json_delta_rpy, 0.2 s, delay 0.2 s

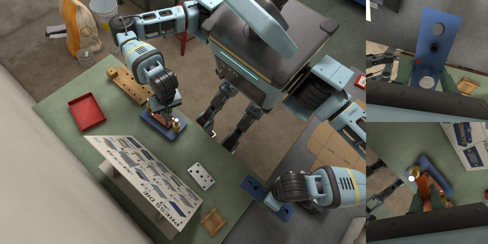R 421 -100 160, -2 0 -100, 93 -36 -1, 15. L 360 387 85, 1 0 -100, 99 11 1, 56. Base. Camera 690 226 938, -34 -29 -89, -72 70 4

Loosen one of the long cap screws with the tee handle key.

{"right": {"position": {"x": -1.1, "y": -1.0, "z": 8.2}, "rotation": {"roll": -0.1, "pitch": -0.4, "yaw": -14.4}, "grip": 0.00}, "left": {"grip": 0.42}}
